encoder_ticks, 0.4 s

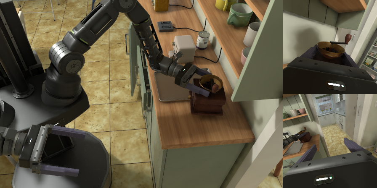R joints -29 10 -11 142 123 38 17, 452 93 1051, 48 82 -30, 87 -50 2, 110. L joints 97 29 20 115 119 69 8, 372 692 947, 90 44 -3, 44 -90 0, 90. Torso joints 534. Camera 852 70 1692, -58 34 -74, 51 86 0
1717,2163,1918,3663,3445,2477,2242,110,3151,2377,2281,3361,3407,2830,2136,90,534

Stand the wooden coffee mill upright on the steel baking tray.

1660,2347,1976,3585,3597,2566,2137,110,3250,2331,2234,3476,3376,2945,2121,80,535
